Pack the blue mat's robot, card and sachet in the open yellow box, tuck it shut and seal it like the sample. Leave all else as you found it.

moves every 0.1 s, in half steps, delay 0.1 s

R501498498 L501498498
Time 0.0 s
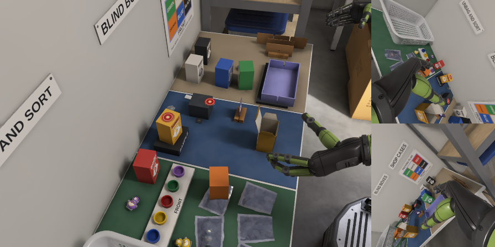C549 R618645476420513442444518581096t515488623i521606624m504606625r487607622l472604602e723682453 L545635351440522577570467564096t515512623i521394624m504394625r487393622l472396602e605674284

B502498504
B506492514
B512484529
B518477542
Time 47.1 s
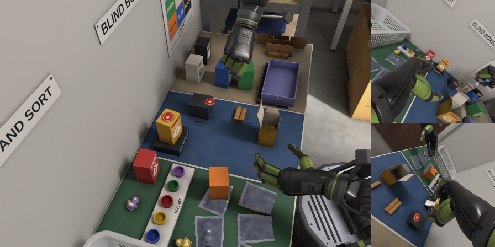C549 R526648420468595501490498401007t518529607i519557608m507545565r490542558l478541553e590603500 L543659358473529592596499529072t515497624i521410626m504410625r488409622l473407608e641663280

R582518437501474504500t499501499i500496498e496494493 L497526540490534507500
R578530438501474504500m500499502r500500501l501500501 L497526542490532507500
R576542439501474504500i501497498r500499502 L500526546490534507500
R559556450499474504500i501496498m500500502l501499502 L500528546490534507500
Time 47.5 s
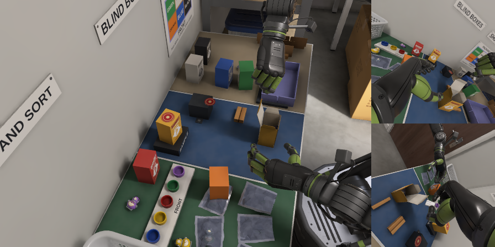C549 R545653404464593495512500401006t517529607i518557608m507544566r490542558l478541553e589602498 L542667368498536593600506500072t515497624i521410626m504410625r488409622l473407608e630661284

R531570469499476504500m500500502 L500528546490534507500
R506568486501484502500e484534486 L501528548490534507500e456518544
R491548498501492502500e489524491 L501530548490532507500e456512544
R490522503e495516497 L503526539493526506500
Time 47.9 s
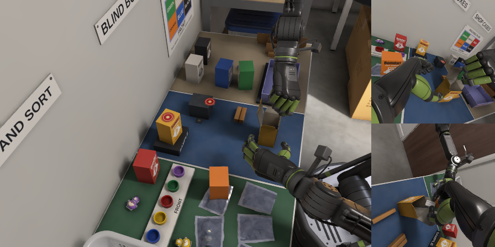C549 R551667398463592490527500404006t517529607i519557608m507544568r490541560l479540555e585609495 L543674378520543588596509474072t515497624i521410626m504410625r488409622l473407608e621665294

R497508505e498510499 L506522527495516505500
Re500502500 L506514515497508503500
hold
L502500501
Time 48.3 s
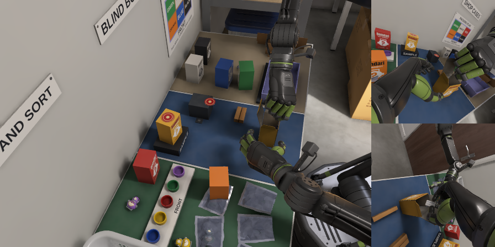C549 R549670398463592489528500404006t517529607i519557608m507544568r490541560l479540555e585609495 L544679383528547584592511463072t515497624i521410626m504410625r488409622l473407608e618667297

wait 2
R502498499
hold
L504496501
hold
L502496499
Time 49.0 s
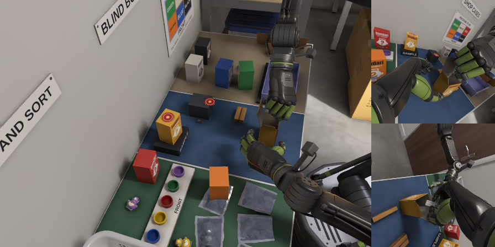C549 R549669398463592490528500404006t517529607i519557608m507544568r490541560l479540555e585609495 L544678384528547584592511463072t515497624i521410626m504410625r488409622l473407608e618667297

hold
hold
R502500499 L505506511
R502504499 L509516524
R502510501 L515526539500502500500
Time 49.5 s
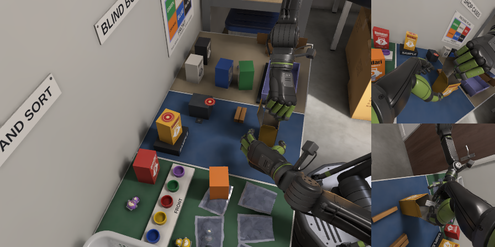C549 R549670398463592490528500404006t517529607i519557608m507544568r490541560l479540555e585609495 L544680385528547584592511463072t515497624i521410626m504410625r488409622l473407608e618667298

R502510501 L517532547
R502510499 L517532545
R502510499 L515526537
R502508499500498500500 L509516524
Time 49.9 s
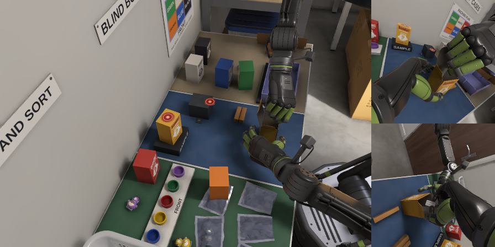C549 R549672398463592489528500404006t517529607i519557608m507544568r490541560l479540555e584611495 L548687395529547583592511462072t515497624i521410626m504410625r488409622l473407608e618671302

R502504499 L506508515
L504502507
hold
hold
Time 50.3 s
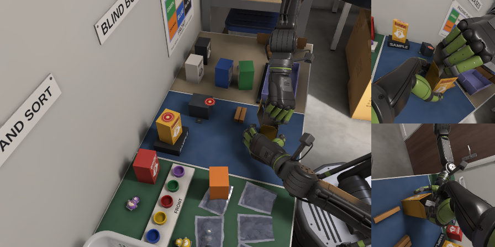C549 R549674398463592489528500404006t517529607i519557608m507544568r490541560l479540555e584612495 L549689398529547583592511462072t515497624i521410626m504410625r488409622l473407608e618673304

hold
Rt500501499i500498499 Lt500494500i500504500m500505500r500505500l500504501
Rt499500500i500499500
Rt500498500i500502500 Lt500494500i500504500m500505500r500505500l500506501
Rt500495502i500505500 Lt500495500i500504500m500505500r500505500l500506500
Rt500496500i499507500m500500501r500500501 L502498499t500495500i500504500m500505500r500505500l500505500
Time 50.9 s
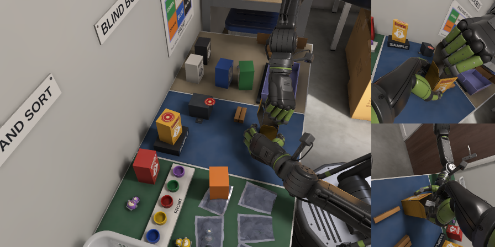C549 R549674398463592489528500404007t517528607i519557608m507544568r490541560l479540555e584612494 L549689398529547583592511462062t515491624i521413626m504415625r488414622l473412609e618673304

Rt500501499i499507500m500500503r500500502l500500502 Lt500496500i500504500m500505500r500505500l500504500
Rm500500504r500500503l500499503 L502498499500502500500t500496500i500504500m500505500r500505500l500505500
Rt500503499m500500504 Lt500496500i500505500m500505500r500505500l500505500
Ri500500499m500500503r500500502l501499502 Lt500496500i500505500m500505500r500505500l500504500
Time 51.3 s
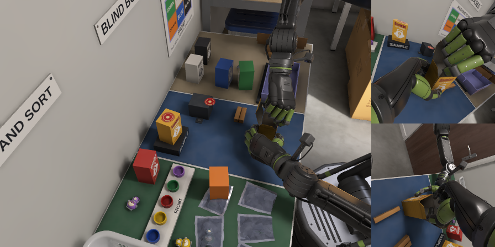C549 R549674398463592489528500404012t517527607i518566608m507544571r490541562l478539557e584612494 L549689398530547583591511461050t515485624i521419626m504421625r488421622l473421609e618673304

Rr500500502l501500502 Lt500501500i500505500m500501500r500505500l500505500
Lt500498500i500501500r500504500l500503500
Lt500493499i500501499m500501499
R502494499r500499501l500500501 Lr500501500
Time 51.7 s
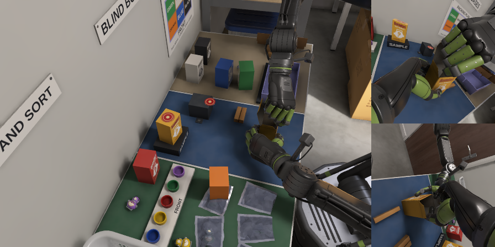C549 R549674398463592489528500404011t517528607i518565607m507544574r490541565l479539559e584612494 L549689398530547583591511461049t515486624i521422626m504423626r488426622l473425609e618673304

R502486499500502500500 Li500502500m500502500l500501500
R502478499501508504500r500499501 Li500503500
R504476501500518508500
R506482500499526511500 Lt499494500
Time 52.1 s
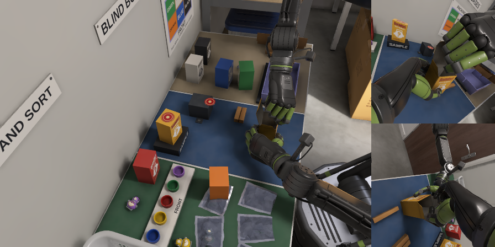C549 R549671398461592491524501403011t517528607i518565607m507544574r490540566l479539560e585608495 L549689398530547583591511461047t516485624i521421625m504423626r488425622l473426609e618673304

R508488498499530513500e504462491
R508490498502530514500
R508490498502530514500
R505492496499530513500
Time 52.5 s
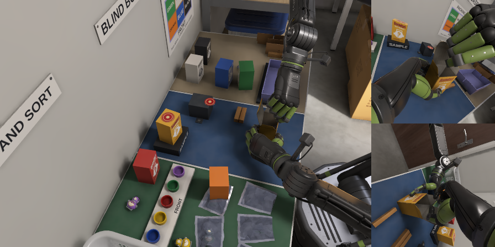C549 R550668399451587501502503400011t517528607i518565607m507544574r490540566l479539560e585603493 L549688398530547583591511461047t515485624i521422625m504423626r488425622l473426609e618673304

R503492497499532513500
R504492499500532515500
R506492498500530515500
R504492499501524510500
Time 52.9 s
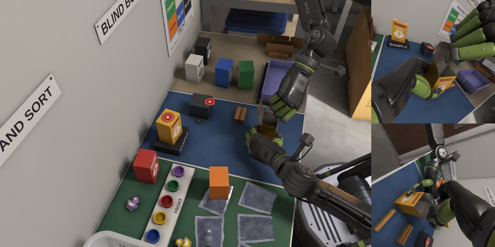C549 R550667399445582512481502402011t517528607i518565607m507544574r490540566l479539560e583606490 L549689398530547583591511461048t515485624i521422625m504423626r488425622l473426609e618673304

R504494499500516506500
R504496499499508504500
R502498499
hold
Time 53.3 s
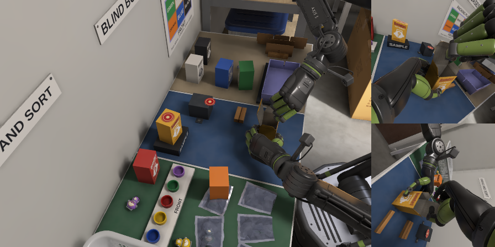C549 R551665399442579519468500405011t517528607i518565607m507544574r490540566l479539560e581607486 L549688398530547583591511461047t515485624i521422625m504423626r488425622l473426609e618673304

hold
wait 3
R502500501
hold
hold
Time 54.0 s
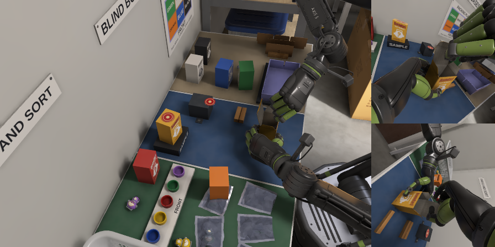C549 R551666399442579519468500405011t517528607i518565607m507544574r490540566l479539560e581607487 L549689398530547583591511461047t515485624i521422625m504423626r488425622l473426609e618673304

hold
Rt500499501i499502502
Rt501493509i498509511
Rt502480517i497524517
Rt501470515i499532513
Rt498470507i500525505
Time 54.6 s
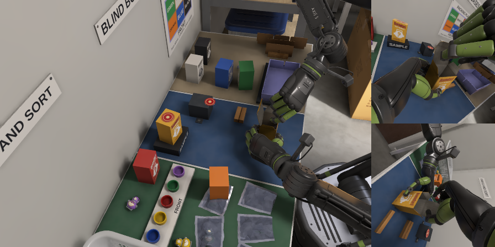C549 R551666399442579519468500405043t519509623i515590625m507544574r490540566l479539560e581607487 L549689398530547583591511461047t515485624i521422625m504423626r488425622l473426609e618673304

Rt498481500i501514499
Rt497490498i500506498
hold
hold
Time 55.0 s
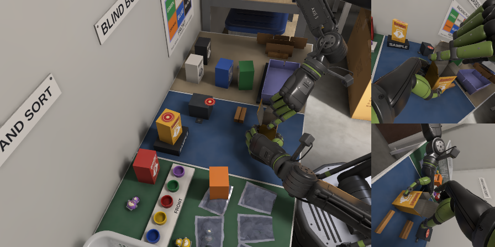C549 R551666399442579519468500405069t515489623i515602625m507544574r490540566l479539560e581607487 L549689398530547583591511461047t515485624i521422625m504423626r488425622l473426609e618673304

R500502500t500510501i500496500
R501508502500502500500i500496500
R501512502t500509501i500498500
R499516502501502502500i500502499e496504495
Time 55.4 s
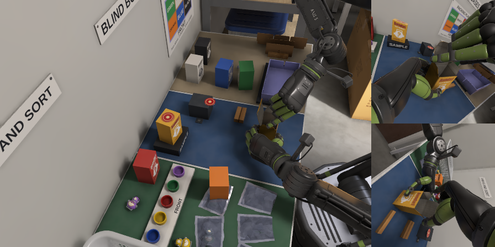C549 R550668399442579520467500405055t515498624i515594627m507544574r490540566l479539560e580609486 L549689398530547583591511461047t515485624i521422625m504423626r488425622l473426609e618673304

R499516502501504502500e495504491
R499514502i500505498e496510495
R501510502500502500500t500505501i500504499r500500499l500500499
R501506502t500499500i500505498r501500500l500501500
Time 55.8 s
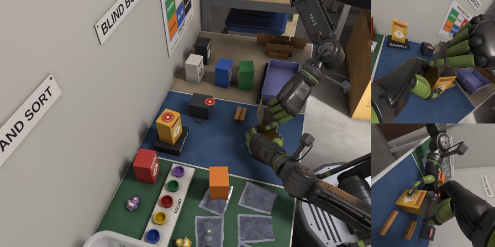C549 R550671399442579521465500406053t515500625i515594627m507544574r490540566l479539560e580610485 L549689398530547583591511461047t515485624i521422625m504423626r488425622l473426609e618673304

Rt500499500i500504498r500500501
Rt500499500i500507499r500500501
Rt500506500i500502499m500500499r500500499l500500499
Rm500500497r500500497l500500497
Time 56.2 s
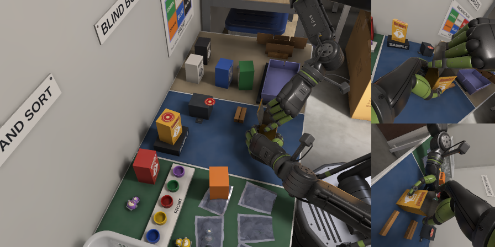C549 R550672399442579521465500406054t515501625i515598626m507544573r490540566l478540560e580610485 L549689398530547583591511461047t515485624i521422625m504423626r488425622l473426609e618673304

Rt500502500m500500501r499500500l500499500
Rt500510500i500490500r500500501
Rt500511500
Ri500492499
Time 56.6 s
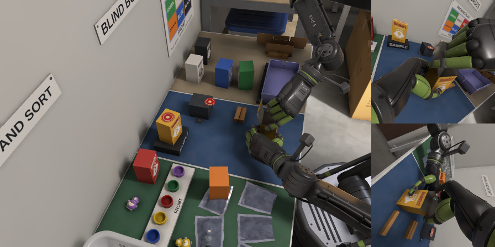C549 R550672399442579521465500406040t515511625i515588626m507544574r490540566l478539559e580610485 L549688397530547583591511461047t515485624i521422625m504423626r488425622l473426609e618673304

Rt500494499i500492499
Ri500490500
Rt500493500i500488500
Rt500505500i500499500
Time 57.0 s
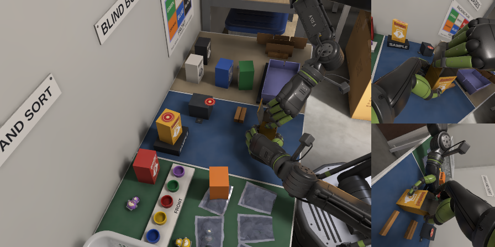C549 R550672399442579521465500406040t515507624i515580626m507544574r490540566l478539560e580610485 L549689398530547583591511461047t515485625i521422625m504423626r488425622l473426609e618673304

Rt500511500i500498499m500500498r500500498l501501499
Rt501515499i501494499m500500497r500500497l501501497
Rm500500497
Rt500511499i501489499m500500497r500500497l501500497
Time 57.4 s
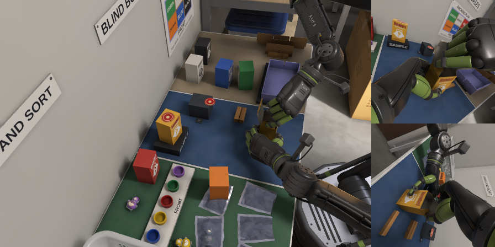C549 R550672399442579521465500406026t515518624i516574625m507544572r490540563l479540557e580610485 L549689398530547583591511461047t515485625i521422625m504423626r488425622l473426609e618673304

Rt500506500i500493499m500500497r500500497
Rt500504500m500500497r500500497l500500498
Rt500504500i500496500m500500497r500501498l500501498
Ri500497500m500500497
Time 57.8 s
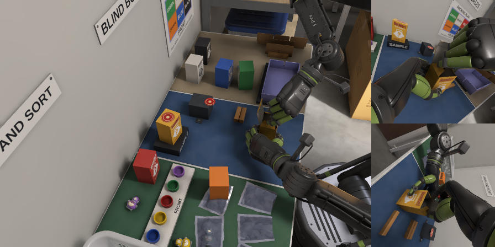C549 R550672399442579521465500406017t515524624i516568624m507544568r491540560l479540554e580610485 L549689398530547583591511461047t515485625i521422625m504423626r488425622l473426609e618673304

Ri500497500r499501499l500501499
Rt500503500r499501499
Rt500503500
Rt500503500i500498500m500500501r500501500
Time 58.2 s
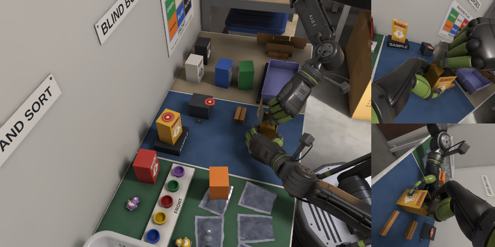C549 R550672399442579521465500406013t515527624i515566624m507544566r490541559l478541553e580610485 L549689398530547583591511461047t515485625i521422625m504423626r488425622l473426609e618673304

Rt500503500
Ri500497500
Rt500503500i500497500
Ri500497500
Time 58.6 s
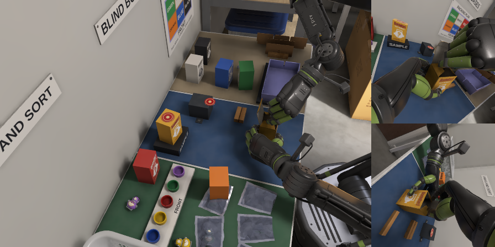C549 R550672399442579521465500406010t515529624i515564625m507544567r490542559l478541553e580610485 L549689398530547583591511461047t515485625i521422625m504423626r488425622l473426609e618673304

Rl500499501
Rt500502500m500500501r500500501
hold
hold
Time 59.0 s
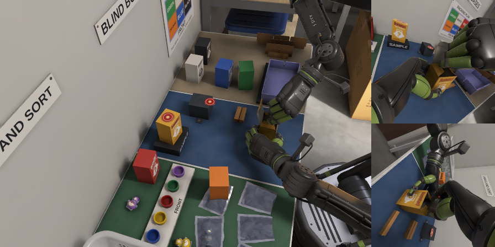C549 R550672399442579521465500406008t515531624i515563625m507544567r490542560l478540554e580610485 L549689398530547583591511461047t515485625i521422625m504423626r488425622l473426609e618673304

Rt501500500i500500499m500500501r500500501l501500501
Rt501499500i500501500m500500502
R502504501m500500503r500499502l501500502
R502510501t500498500i500501501r500499502
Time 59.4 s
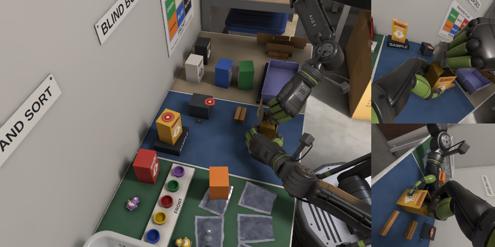C549 R550672399442579521465500406008t515530624i515564625m507543569r490541561l479540556e580611485 L549689398530547583591511461047t515485625i521422625m504423626r488425622l473426609e618673304

R502514501m499500502r500499502
R500514500i500501500l500500501
Rm500500502r500500501
Rr500500501l500499501
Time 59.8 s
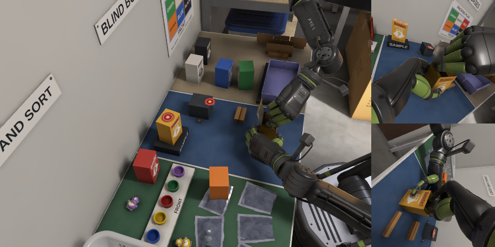C549 R550675399442579521465500406010t515529624i516565625m506543571r490540563l479540557e579613485 L549689398530547583591511461047t515485625i521422625m504423626r488425622l473426609e618673304

R502488499r500500501
R502476499l500500501
R502470501
R502468501t500498500i499501500m500500502r500500502l500500502
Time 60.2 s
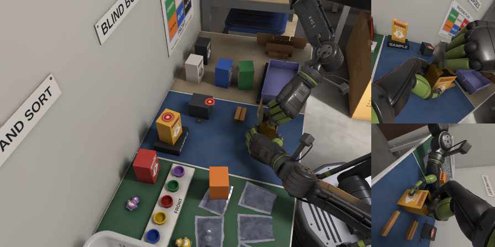C549 R550671399442579521465500406010t515529624i515565625m507543572r490540564l479539558e580610486 L549689398530547583591511461047t515485625i521422625m504423626r488425622l473426609e618673304

R502478499
R502492499
hold
hold
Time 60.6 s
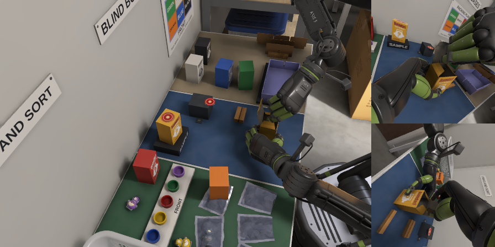C549 R550668399442579521465500406013t515527624i515566625m507543574r490540566l478539560e580609486 L549689398530547583591511461047t515485625i521422625m504423626r488425622l473426609e618673304

R502490499495506497500t500504500i500496500
R501482502490510493500
R499476502483516490500t500504500
R499472502478522488500t501500500i500499500
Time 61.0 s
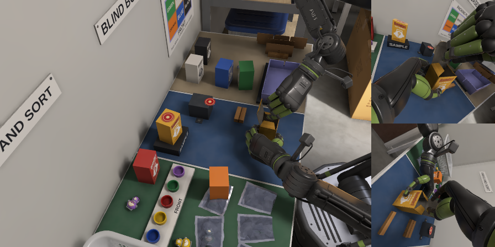C549 R549666400448583519458495409007t515531624i515563625m507543574r490540566l478539560e581609487 L549688398530547583591511461047t515485625i521422625m504423626r488425622l473426609e618673304

R499474502475522486500t501500500m499500499r500500499l500500499
R499476502475522486500m499500500r499500500e508500512
R499478502475522486500r500500499
R497478503475522486500m500500499
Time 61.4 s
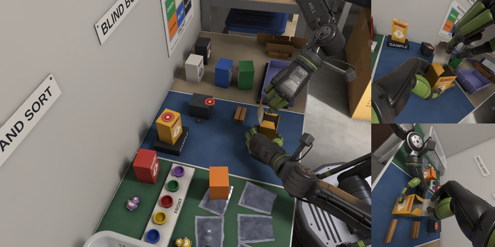C549 R549661400460591511442484420007t516531624i515563625m506543574r490540565l478539559e583609491 L549689398530547583591511461047t515485625i521422625m504423626r488425622l473426609e618673304

R497482505475522486500l501500499
R497484505475524486500
R497482505477524486500
R499484504477522486500
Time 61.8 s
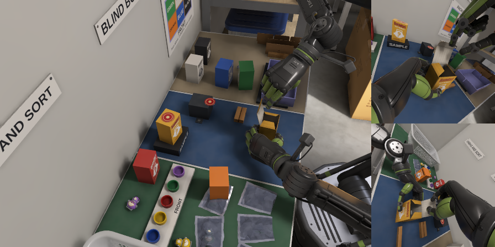C549 R549657400472596499427478435007t516531624i515563625m506543573r490540565l479539558e584611494 L549689398530547583591511461047t515485625i521422625m504423626r488425622l473426609e618673304

R499486504475522486500
R497486505475522486500r500500499
R497486505475522486500
R497486505475522486500e507506510
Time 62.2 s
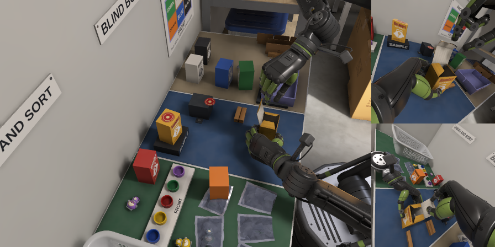C549 R548655401481597485415476454007t516531624i515563625m506543573r490540564l479539558e585614497 L549689398530547583591511461047t515485625i521422625m504423626r488425622l473426609e618673304

R499488504475522486500e507506510
R499488502475522486500e507506509
R499490504477524486500e505510509
R497490505477524486500e504512507
